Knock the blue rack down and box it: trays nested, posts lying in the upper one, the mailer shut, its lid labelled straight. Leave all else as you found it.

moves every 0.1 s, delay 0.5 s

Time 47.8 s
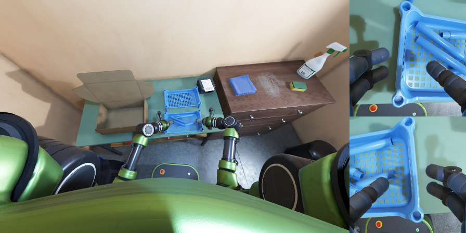C564 R546701344484586549599514508043t500469646i512529647m488529647e552654235 L482701340509585551599486507042t500530646i512471647m488471646e437650227

Rt500503500i500497500m500497500 L498502500t500498500i500502500m500501500
R500500499t500505500i500495500m500494500 L499500499t500495500i500505500m500504500
R499501499m500495500 L500501499t500496500i500504500m500504500
Rt500505500i500495500m500494500 L501501500t500495500i500505500m500504500
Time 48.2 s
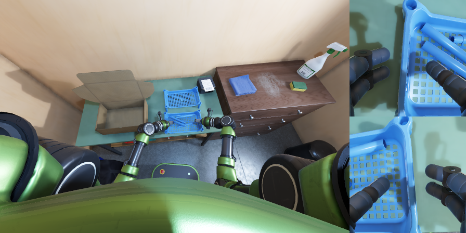C564 R546712349484586549599514508035t500474646i512526647m488525647e553654240 L481712344509585551599486507034t500526646i512475647m488475646e439652231

R499502500t500505500i500495500m500495500 L501501500t500495500i500505500m500504500
Rt500505500i500495500m500495500 L501501500m500504500
R499501499t500505500i500495500m500494500 L501501499t500495500i500505500m500504500
R499501499t500505500i500495500m500494500 L501501499t500495500i500505500m500504500
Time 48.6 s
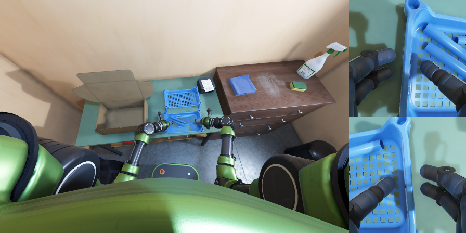C564 R546713350484586549599514508023t500480646i512520647m488519647e553654241 L481713345509585551599486507024t500520645i512480646m488479646e439652232

R499501499t500505500i500495500m500494500 L501501499t500495500i500505500m500504500
R499501499t500505500i500495500m500494500 Lt500495500i500502500m500504500
Rt500505500i500500499m500494500 L501501499t500495500i500500499m500504500
Rt500503499i500497499m500498499 Lt500495500i500500499m500504500
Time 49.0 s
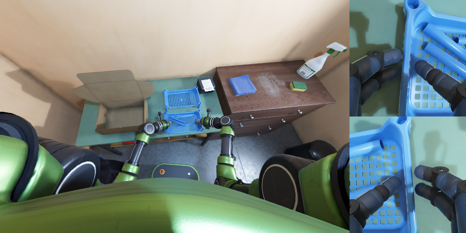C564 R546713350484586549599514508012t500486646i512515647m488514647e553654241 L481713345509585551599486507014t500515645i512485646m488483646e439652232

Rt500510495i500489496m500493496 Lt500501500m500504500
Rt500518490i500482493m500487493 Lt500501500m500504500
Rt500521487i500480491m500484491 Li500500501m500504500
Rt500520488m500485492 Lm500504500
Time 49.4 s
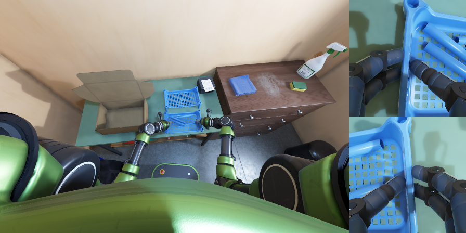C564 R546714350484586549599514508003t500490646i512512647m488508647e553654241 L482714345508585551599486508006t500510645i512487647m488487646e439652233

Ri500480491 Lt500493497i500505498m500504498
Lt500484492i500512495m500510495
Lt500478488i500518492m500515492
Lt500479488m500515492
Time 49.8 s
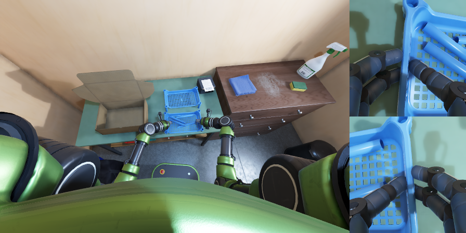C564 R546714350484586549599514508000t500493645i512512647m488505646e553654241 L482714345508585551599486507003t500509646i512486647m488492646e439652233

hold
hold
R500489499 L499489499
R500476499 L499476499
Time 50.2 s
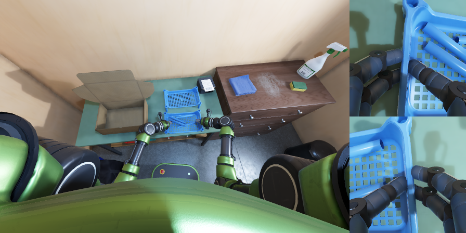C564 R546714350484586549599514508000t500493644i512512646m488505645e553654240 L482714345509585551599486507000t500507644i512487646m488494646e439652233

R500454500 L499453500
R500438503 L499438503
R499439518500499500500 L499439516500499500500
R499452536 L499452533
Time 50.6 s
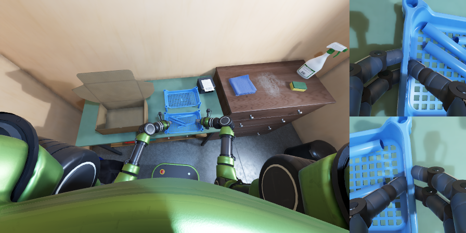C564 R545713350484586549599514508000t500493644i512512646m488505645e553654240 L482713345508585551599486507000t500506644i512487646m488495645e439652232

R498471557500498500500 L498471554
R498486573 L498485570500498500500
R498494582500498500500 L498494578
R498498584500498500500 L498498580500498500500
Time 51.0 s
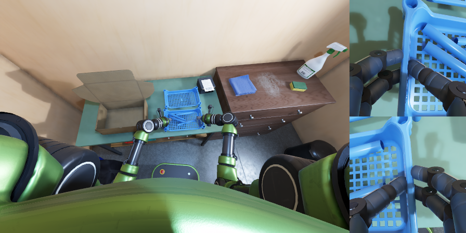C564 R545697351484586549599514508000t500493644i512512646m488505645e553654241 L482697346509585551599486507000t500506644i512487646m488495645e439652233

R498501579i500479490m500487494 L497501575500498500500
R497506570501498500500 L497506567
R498514552 L497514549
R498521533 L498520531
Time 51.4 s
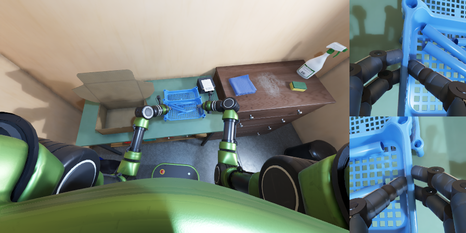C564 R545691372483586548599514509000t500493644i512512646m488505645e557653261 L481690366508586551599486509000t500506644i512487646m488495645e444654251

R499518515 L498518515
hold
R500504500
hold
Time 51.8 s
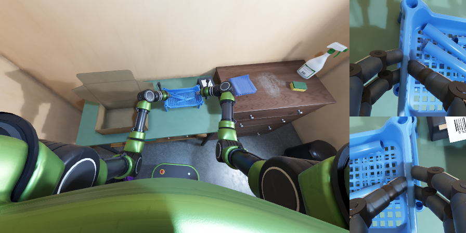C564 R544692393483586548598514511000t500493644i512511646m488505645e559648280 L481692386507586551598486511000t500506644i512487646m488495645e446653268

hold
hold
L500500500501500500500
R501500499502500500500 L500501499502500500500
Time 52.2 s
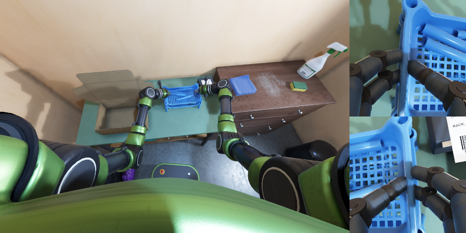C564 R544697399482586548598514511000t500493644i512511646m488505645e560644288 L480697392507586551598486511000t500506644i512487646m488495645e447652275

R501502499 L501503499503500500500
R501503499503500500500 L501504499
R501504499 L500505499502500500500
R501505499 L500505499
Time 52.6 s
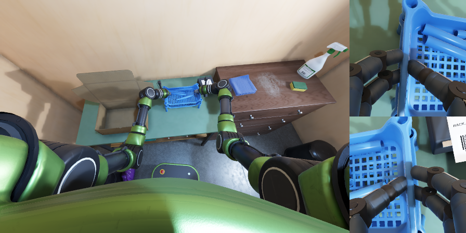C564 R544698399482586548598514511000t500493644i512511646m488504645e560643289 L480697392507586551598486511000t500506644i512487646m488495645e447652275

R500505499 L500505499
R500505499 L500505499
R500507498 L499506499
R500499499 L500499499
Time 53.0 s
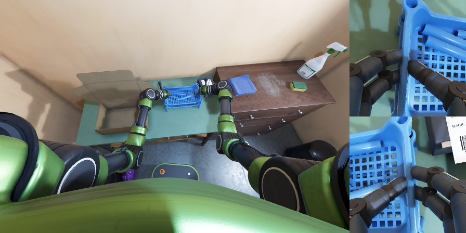C564 R544698400482585550598514511000t500493644i512511646m488505645e560644288 L480698392506584553598485511000t500506644i512487646m488495645e447652275

L500497500
hold
hold
hold
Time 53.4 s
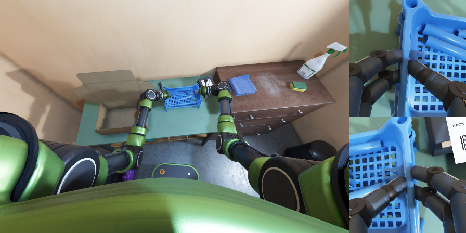C564 R544699400482584552598514512000t500492644i512511646m488504645e560644288 L481700393507584554598485511000t500506644i512487646m488495645e447652275

hold
R500500498 L499499499
R500501498
R499502498i500479490m500488495 L499500499
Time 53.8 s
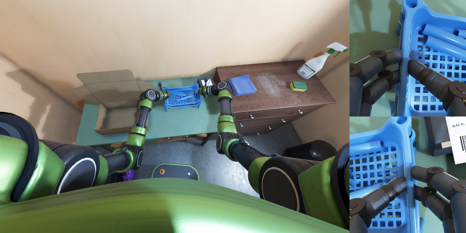C564 R544699400482584551598514512000t500492644i512511646m488504645e560644288 L481700392506584554598485511000t500506644i512487646m488495645e447652275

hold
R499500498 L498500498
R499499497 Lt500481489i500518492m500515492
L499499498
L499499498
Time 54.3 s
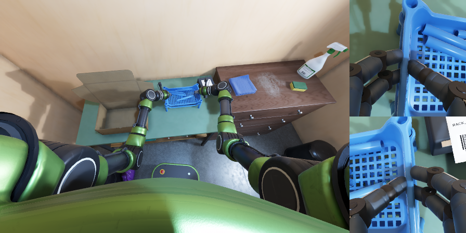C564 R544700400482584551598514512000t500492644i512511646m488504645e560644288 L480700392506584554598485511000t500506644i512487646m488495645e447652275

R500499498 L500499498
R501499498 L501499498
hold
R502499498
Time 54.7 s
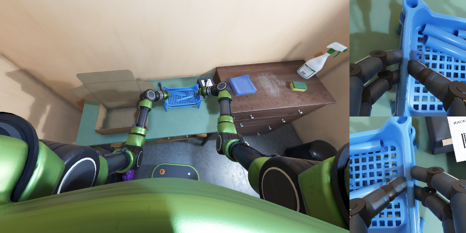C564 R544700399482584551598514511000t500492644i512511646m488504646e560644287 L480700392506584554598485511000t500506644i512487646m488495645e447652274

R501499499 L501499499
R501499500
L501499500
R501499501
R500499500 L500499501
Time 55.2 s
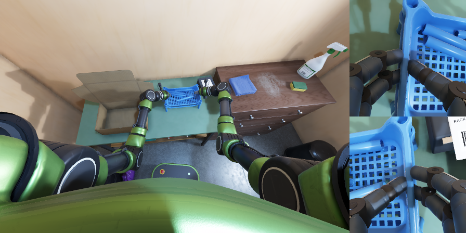C564 R544700399482584551598514511000t500492644i512511646m488504646e560644287 L480700392506584554598486511000t500506644i512487646m488495645e447652274

R499499500
L498499500
hold
hold
